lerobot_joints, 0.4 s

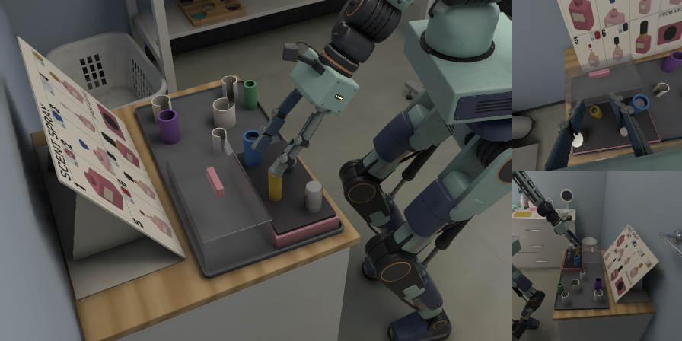R joints -89 25 -58 136 -41 -10 -115, 456 252 140, 60 19 -78, 31 -95 0, 54. Torso joints 332. Camera 560 975 803, -7 -72 -69, -99 13 -3
{"j1.pos": -89.1, "j2.pos": 25.1, "j3.pos": -57.7, "j4.pos": 136.0, "j5.pos": -40.5, "j6.pos": -10.0, "j7.pos": -114.5, "grip.pos": 39, "t1.pos": 331.6}

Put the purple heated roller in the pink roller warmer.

{"j1.pos": -64.1, "j2.pos": 19.1, "j3.pos": -46.3, "j4.pos": 132.8, "j5.pos": -57.2, "j6.pos": -10.9, "j7.pos": -113.1, "grip.pos": 39, "t1.pos": 331.5}
